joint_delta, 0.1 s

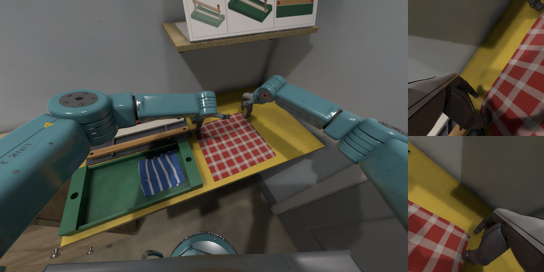R joints 78 34 -70 72 49 -57 35, 689 -224 16, 0 -1 -100, 99 10 0, 28, tips 15 17 125, 15 76 125, 7 44 74. L joints 94 3 -101 74 48 -85 88, 602 23 16, -5 16 -99, -97 -24 1, 27, tips 15 -18 124, 15 -76 125, 6 -43 74. Torso joints 211. Base. Head -2 52. Camera 185 -3 477, 62 -2 -79, -4 -100 0

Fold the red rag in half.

R502494500490502502496499t500501500i500499500m500500500 L500499501492500504494501t500500501i500500500m500500500 B500500500 E500499
